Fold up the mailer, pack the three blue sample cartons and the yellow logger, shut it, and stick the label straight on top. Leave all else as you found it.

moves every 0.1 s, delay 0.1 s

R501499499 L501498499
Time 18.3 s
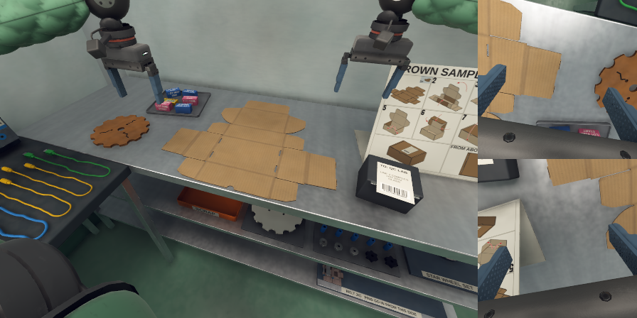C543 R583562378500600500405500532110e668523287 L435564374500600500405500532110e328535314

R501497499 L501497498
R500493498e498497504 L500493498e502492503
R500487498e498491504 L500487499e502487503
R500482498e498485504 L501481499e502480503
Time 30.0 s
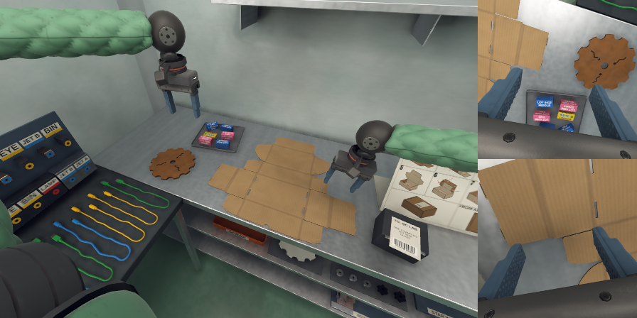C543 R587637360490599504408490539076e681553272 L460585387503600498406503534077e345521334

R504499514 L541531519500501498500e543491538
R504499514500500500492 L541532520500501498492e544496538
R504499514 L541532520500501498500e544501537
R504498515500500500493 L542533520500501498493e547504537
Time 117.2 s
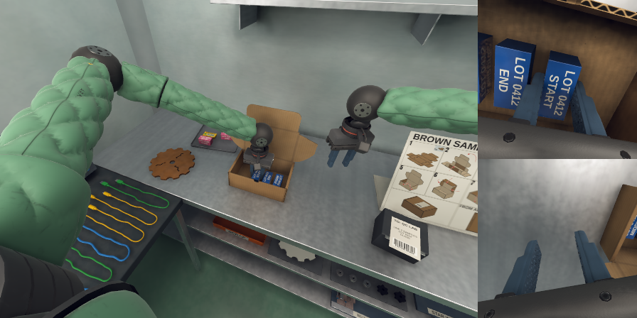C543 R581618365500600500400500494039e673537282 L519662391500600500407500536030e408548379

hold
hold
L499493499e503498501
L499485499e501494500
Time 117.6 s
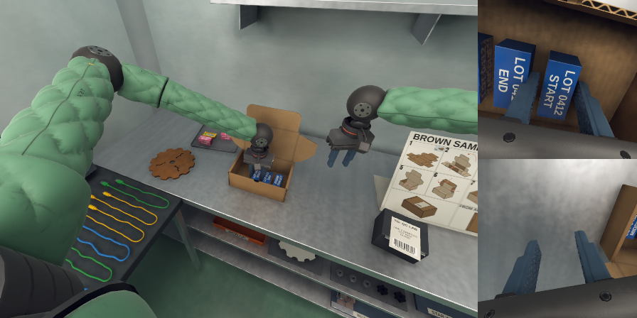C543 R581618365500600500400500494039e673537282 L519662391500600500407500536040e408548379

L500470500e499487499
L500456499e495481497
L497449500500499500500e491477495
L491453501500497500500e488483494
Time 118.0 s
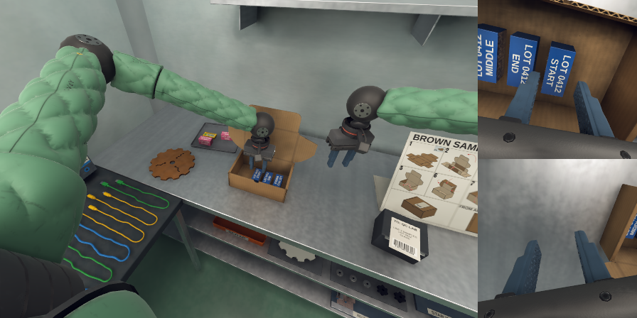C543 R581618365500600500400500494039e673537282 L519648391500600500407500536040e406541378

L480465505500492500500e480488492
L466482509500486500500e470495489
L454495512499482500500e464503486
L450498514500481500500e461506484
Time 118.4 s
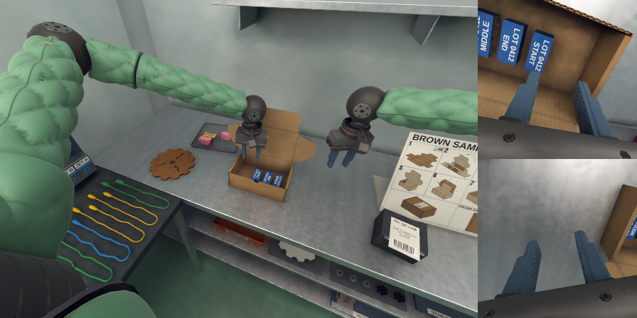C543 R581618365500600500400500494039e673537282 L509637394500600500403500523040e395534374

L450499514500480500500e464507484
L451499513500480500500e465507483
L451499513500480500500e467506482
L451499513500481501500e469507482
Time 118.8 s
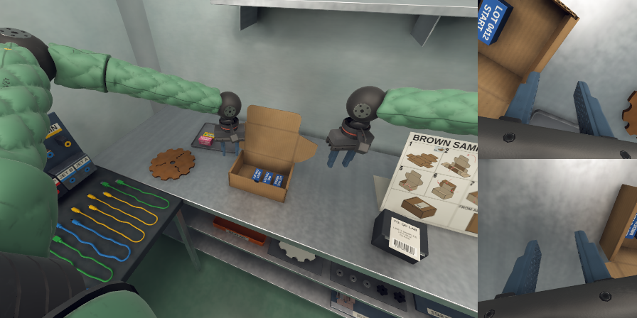C543 R581618365500600500400500494039e673537282 L489637400500600500400500495040e378536365

L452498515500480501500e471506482
L454498516500480500500e475505483
L459499518500480500500
L467500523500481500500
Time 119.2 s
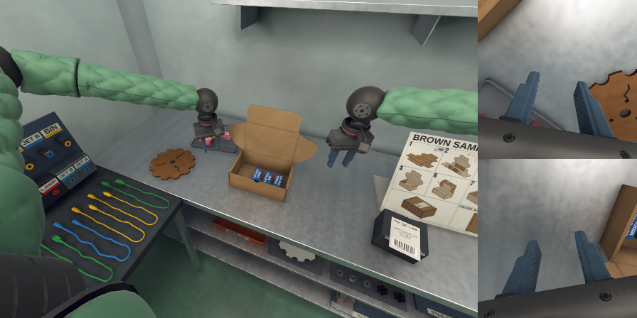C543 R581618365500600500400500494039e674537282 L470637406500600500406500467040e364538356

L477501530500481501500
L485502536501480501500
L493503542501480501505e520502516
L499503545500481500500e526501520
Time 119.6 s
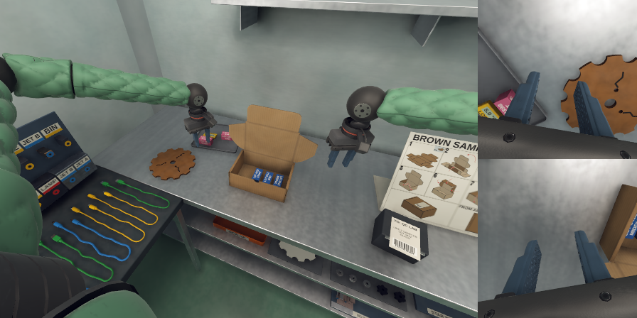C543 R582618365500600500400500494039e674537282 L461638420500600500419500442040e360540354

L502503548500481500500e530502522
L502504548501481500500e534505524
L503504548501481500505e534507523
L503503548501481500500e537509524
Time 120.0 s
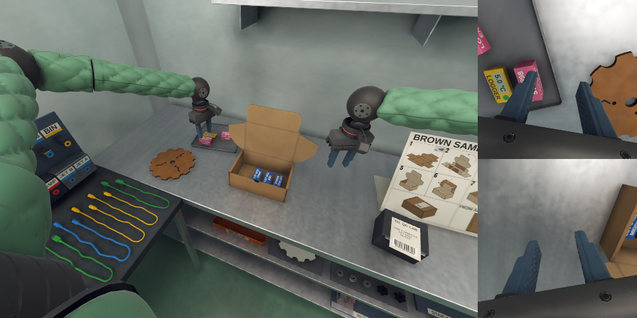C543 R581618365500600500400500494039e674537282 L461641440500600499438500422050e370540361

L503503548501481500500e539511524
L503504548501481500500e542512524
L503502541501483500500
L503501530501488500500
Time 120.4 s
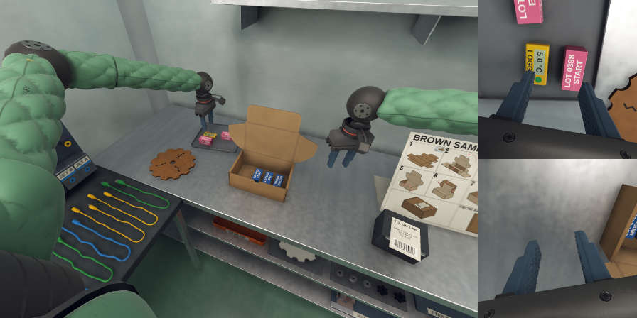C543 R581618365500600500400500494039e674537281 L462643460500600499461500408050e382542368

L502499517501493500500
L500498506
hold
hold
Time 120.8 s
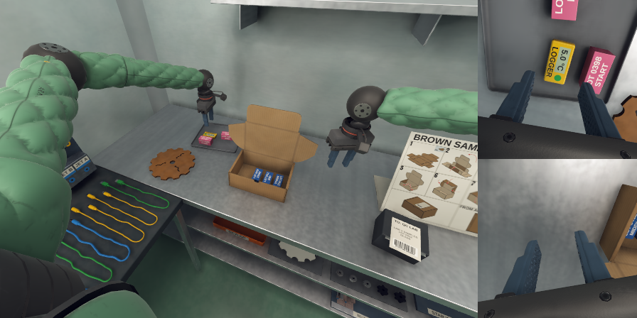C543 R581618365500600500400500494039e673537281 L462644467500600500470500405050e388544371

hold
hold
hold
L502498498
hold
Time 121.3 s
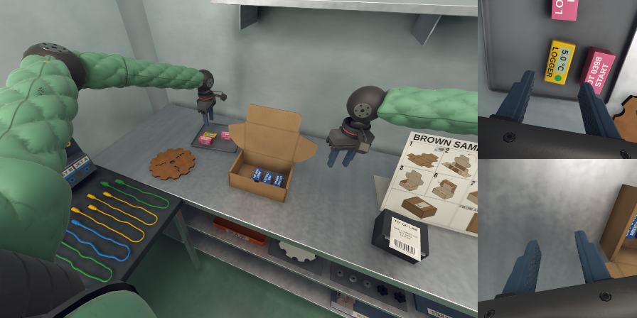C543 R581618365500600500400500494039e673537281 L462644467500600500470500405050e388544371

hold
hold
L497517498
L495536497500499501500e516522509
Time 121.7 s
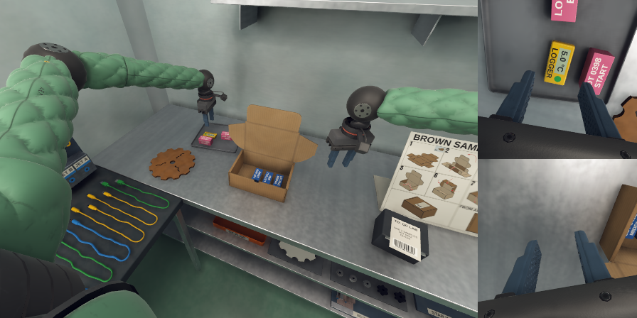C543 R581618365500600500400500494039e674537281 L462644467500600500469500405050e388544371

L496544497e519525510
L499537499500500500497e520523510
L499526499e515521507
L500514498
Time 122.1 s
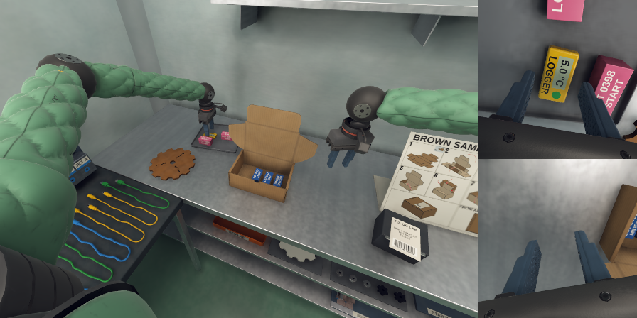C543 R581618365500600500400500494039e674537281 L461660466500600500470499405050e391551373

L501504498501500500497
L500500498
L500498499500500500497
hold
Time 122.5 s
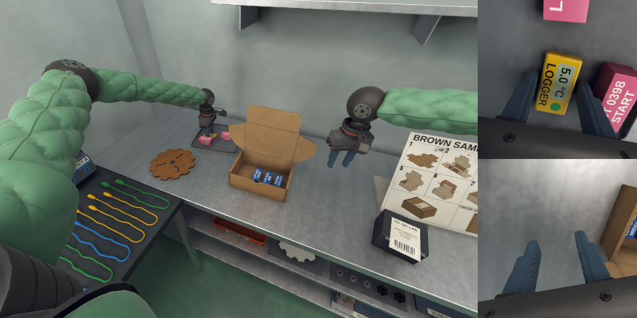C543 R581618365500600500400500494039e674537281 L461664466500600500470500405044e392554373

L501498499500500500497
hold
L500498499501500501497
L500497499
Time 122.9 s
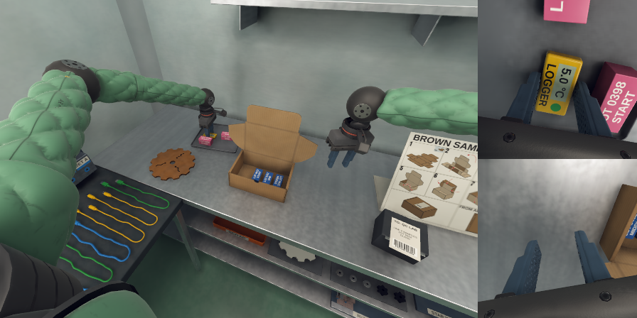C543 R581618365500600500400500494039e673537281 L461664466500600500470500405038e392554373

L500495498500500500497
L501491498
L500482499
L500473499
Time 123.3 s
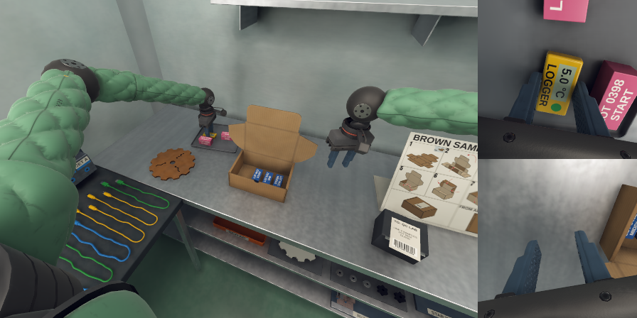C543 R581618365500600500400500494039e673537281 L461663466500600500470500405036e391553373

L500464499e504488501
L501462498
L501467499
L500478498
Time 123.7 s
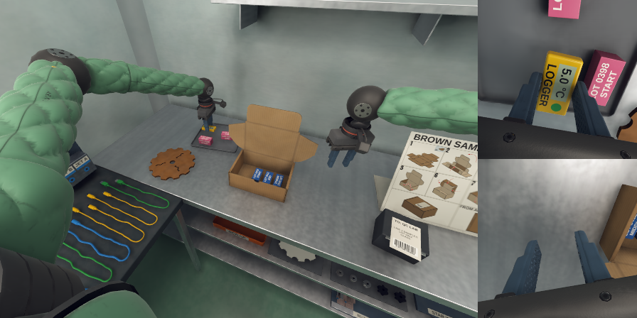C543 R581618365500600500400500494039e674537281 L461650466500600500470500405036e389546372

L500489499
hold
L501498499
hold
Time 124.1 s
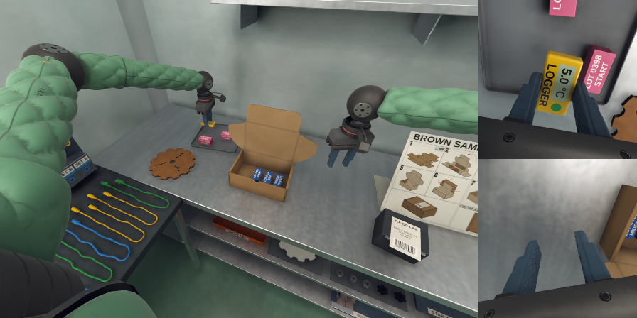C543 R581618365500600500400500494039e674537281 L461645467500600500470500405036e388545371

hold
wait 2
L500498498
hold
hold
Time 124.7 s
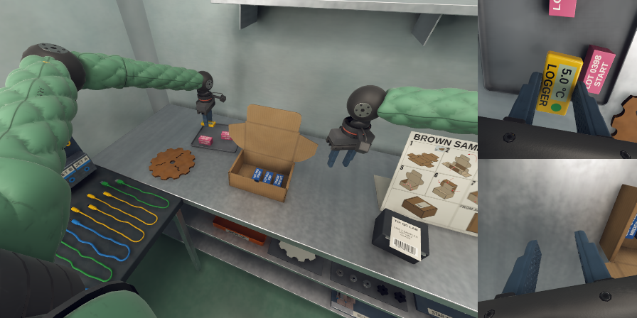C543 R581618365500600500400500494039e674537281 L461645466500600500470500405036e388544371

L500497499
hold
L500497495500502500500
L500496488500505500500
L500495477500509500500
L499493465500514500500e487495493
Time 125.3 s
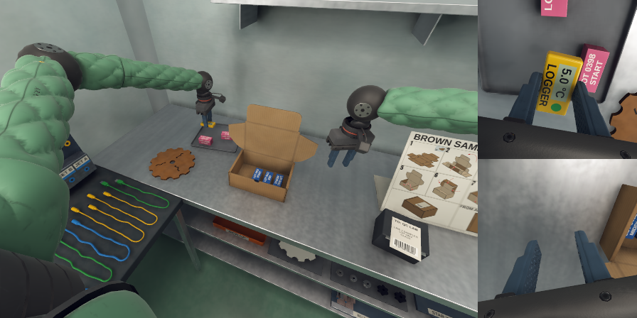C543 R581618365500600500400500494039e673537281 L461644463500600500466500406036e386544370

L499492457500518500500
L499490455500519500500
L500492454500519500500
L500492455500519500500e484498490
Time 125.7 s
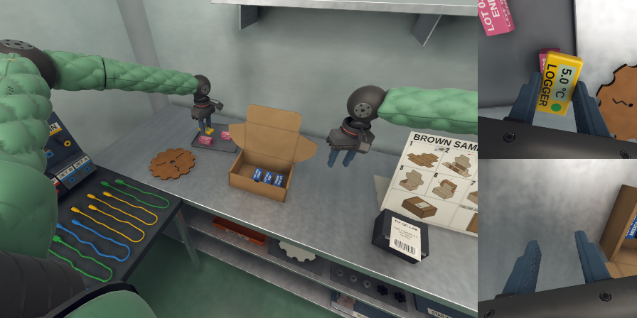C543 R581618365500600500400500494039e674537281 L460642447500600501443500418036e375541365

L500492454499520500500e485497490
L499491454499520500500e484498489
L500492455500519500500e486500490
L501493456500519500500e488500491
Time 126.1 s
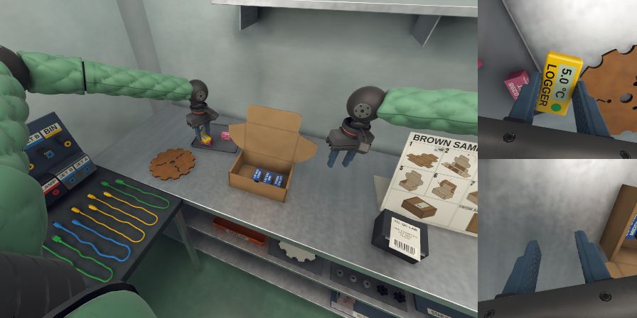C543 R581618365500600500400500494039e674537282 L460640428500600501423500437036e365540358

L505493458499519501500
L511494463499519501500
L518496468499519500500
L524497473500520500500
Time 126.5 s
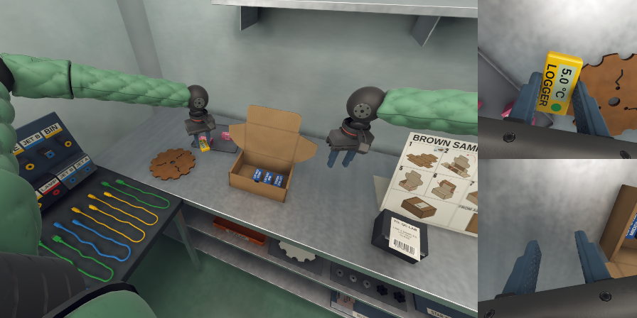C543 R582618365500600500400500494039e674537282 L463638413500600500408500460036e360539353

L531499477500520500500e521498516
L537500482500519500500e531496522
L542501485499519500500e536496525
L544501486499520500500e540497526
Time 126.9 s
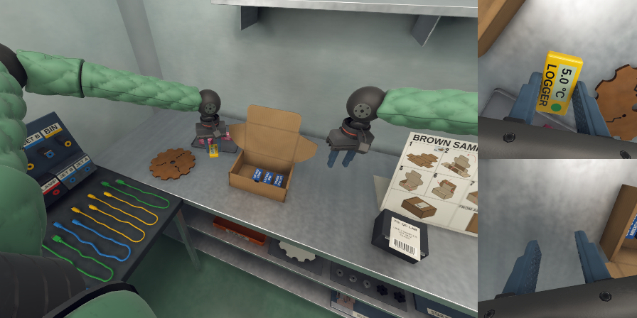C543 R581618365500600500400500494039e674537282 L476638404500600500401500487036e365538357

L544501486500520500500
L545500486500520500500
L544501487500519499500
L544501487500519499500e541501521
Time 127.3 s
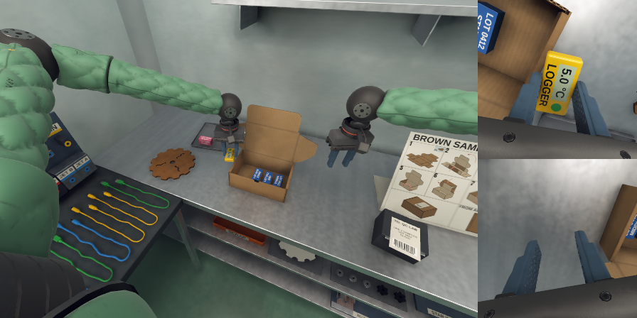C543 R581618365500600500400500494039e673537282 L494639399499600500401499515036e379537366

L538501488500517500500
L528499491500512500500
L516500495500507500500
hold
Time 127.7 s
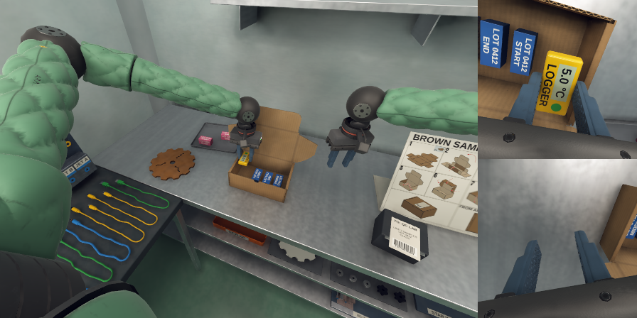C543 R581618365500600500400500494039e673537282 L507640395500600499407500536036e392536373

hold
hold
hold
hold
L500499500
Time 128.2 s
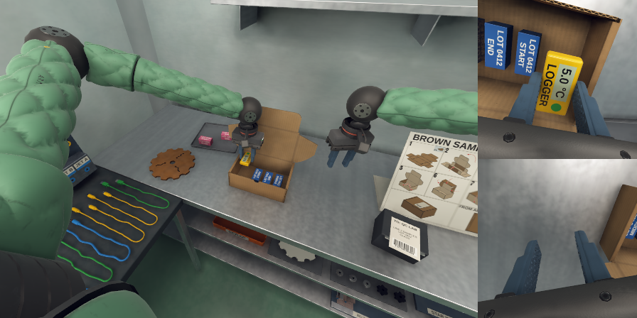C543 R581618365500600500400500494039e673537282 L508640395500600500407500537036e393537373

hold
L499499499
hold
hold
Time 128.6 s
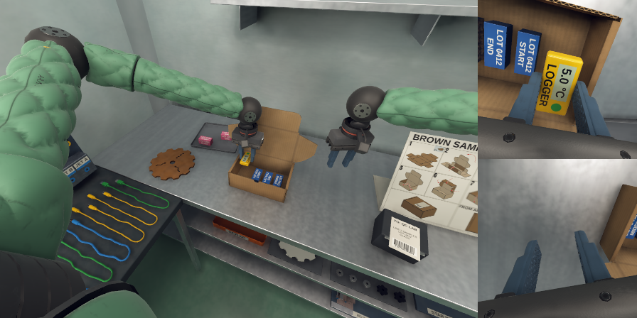C543 R581618365500600500400500494039e673537282 L508640395500600500407500537036e393537373

L500511500501500500500
L501525500e513515507
L501538500e514520508
L501541500e514523508
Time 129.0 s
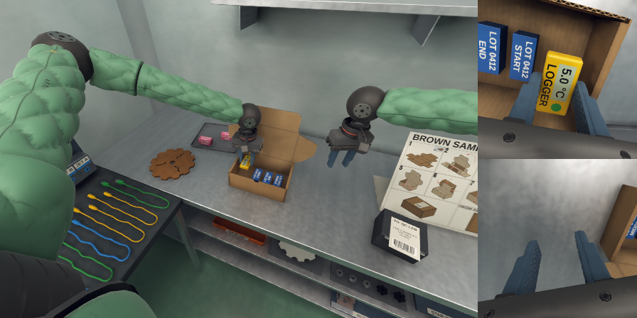C543 R581618365500600500400500494039e673537282 L508647396500600500407500537036e395539374

L499540498500501500500e512524507
L500529499e512519506
L500518499e508515504
L500510499e506509503
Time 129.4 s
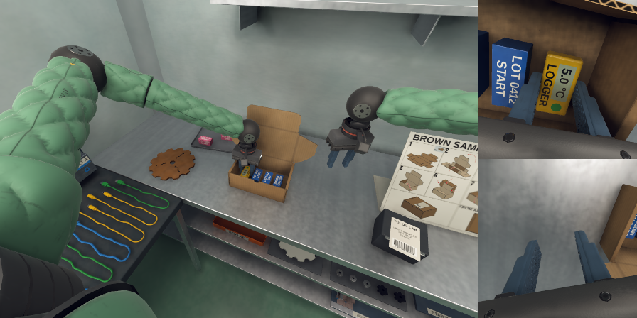C543 R581618365500600500400500494039e673537282 L508663396500600500407500538036e398547376

hold
hold
hold
L500499499500500500506
hold
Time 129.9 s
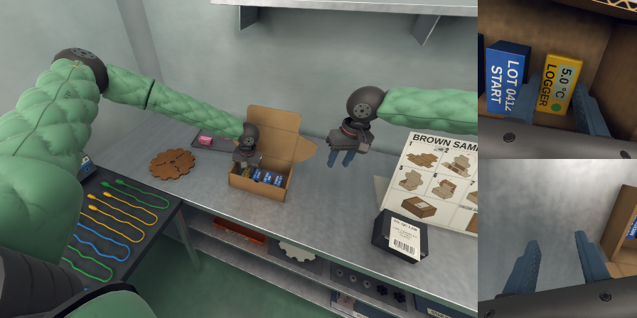C543 R581618365500600500400500494039e673537282 L508664396500600500407500538036e399548376

hold
hold
L500497499
L500489499
L500479499
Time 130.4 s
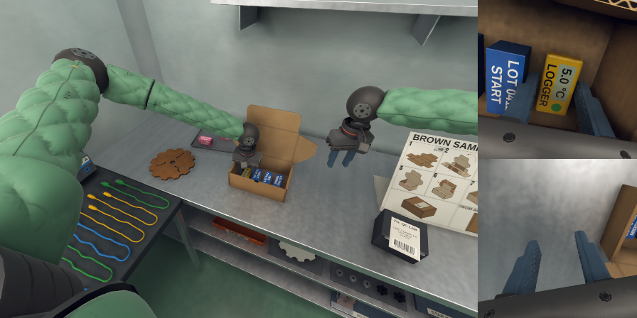C543 R581618365500600500400500494039e673537282 L508664396500600500407500538042e399548376

L499463499
L499451499e494479496
L499444499e494475495
L499447499500502500500e495476495
